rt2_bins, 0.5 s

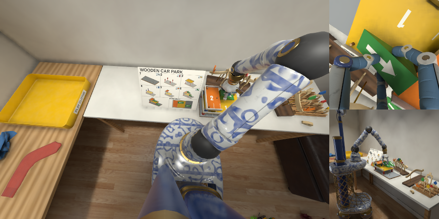R 430 -245 123, 0 -23 -97, -2 97 -23, 35, tips 0 -17 141, 29 8 145, -29 8 145. Base. Camera -1 155 785, 40 3 -92, 7 -100 0

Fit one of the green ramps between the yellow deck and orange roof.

0 128 129 118 128 128 128 220 128 127 128 128 128 128 128 128 129 128 128 128
